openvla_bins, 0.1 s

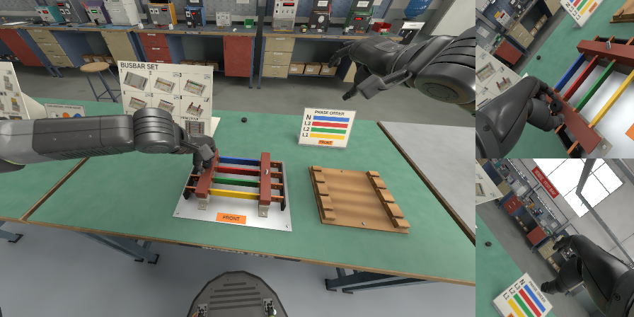R 266 -205 409, 6 5 100, -28 -96 6, 79, tips 15 0 125, 24 94 125, 7 94 125, -10 40 66, -22 39 59. L -98 17 506, 0 68 74, -45 66 -60, 22, tips 15 -21 124, 15 -73 125, 7 -43 71, -10 -41 62, -22 -40 55. Base. Camera 482, 0 -68 -74

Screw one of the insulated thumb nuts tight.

128 128 128 128 128 128 209 128 128 128 128 128 128 128 128 128 128 128 128 128 128 128 128 128 128 128 128 128 59 128 128 128 128 128 128 128 128 129 128 128 129 128 128 129 128 128 128
